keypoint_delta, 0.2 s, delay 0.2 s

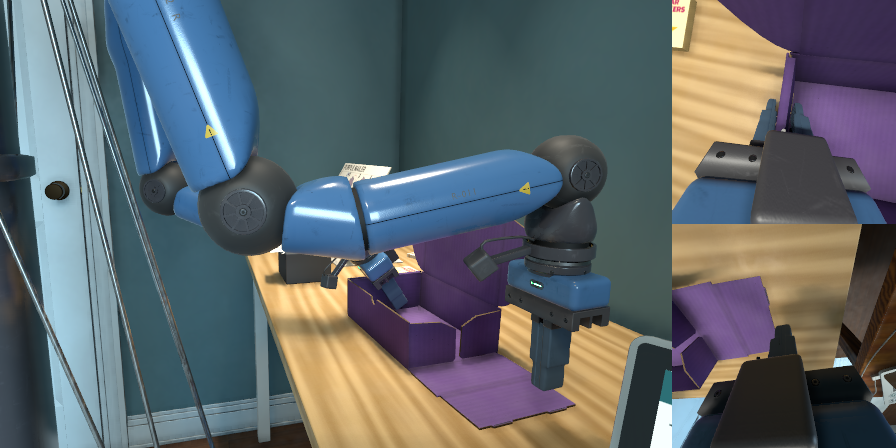R 233 245 469, 0 100 1, 34 1 -94, 0. L 115 283 858, 49 80 35, 33 20 -92, 24. Base. Camera 309, 0 16 99, 100 0 0

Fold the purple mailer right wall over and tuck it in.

R502534499500501501500501501 L497513498503495509505496500 B500500500
